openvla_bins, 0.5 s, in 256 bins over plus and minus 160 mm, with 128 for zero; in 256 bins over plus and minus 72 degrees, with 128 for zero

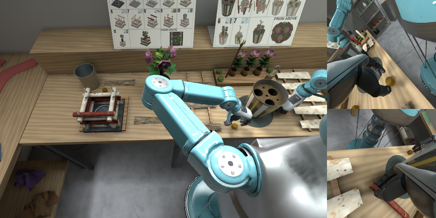R 629 1 886, 28 27 92, -82 56 8, 12, tips 15 32 124, 21 60 125, 4 60 125. L 350 66 812, 1 51 86, -100 3 -1, 40, tips 15 -19 124, 24 -74 125, 6 -74 125. Base. Camera 787, -1 -51 -86

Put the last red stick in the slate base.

129 135 124 128 132 136 44 127 116 132 129 136 130 128 132 129 128 128 128 128 128 128 107 128 128 128 128 128 128 128 128 128 128 128 128
